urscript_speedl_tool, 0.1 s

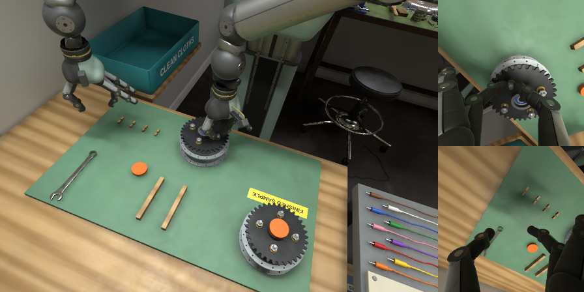R -293 481 534, 0 100 1, 94 0 35, 58, tips 0 -39 145, 23 103 129, 0 37 146, -23 101 131. L 52 525 494, 1 100 0, -86 1 -52, 10, tips 0 14 144, 23 -95 136, 0 -14 146, -23 -94 136. Base. Camera 626, 8 76 65, 99 -10 0

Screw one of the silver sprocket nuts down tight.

speedl(in_tool([0.000, 0.000, 0.000, 0.00, 0.00, 0.00]), a=5) # right
rq_move(137) # right
set_thumb([0.000, 0.000, 0.000]) # right
set_index([0.000, 0.000, 0.000]) # right
set_middle([0.000, 0.000, 0.000]) # right
set_ring([0.000, 0.000, 0.000]) # right
speedl(in_tool([0.001, 0.002, -0.014, 0.00, 0.00, 0.00]), a=5) # left
rq_move(228) # left
set_thumb([0.000, 0.015, 0.000]) # left
set_index([0.000, -0.013, -0.011]) # left
set_middle([0.000, -0.022, 0.002]) # left
set_ring([0.000, 0.009, 0.003]) # left
set_base([0.000, 0.000, 0.00])
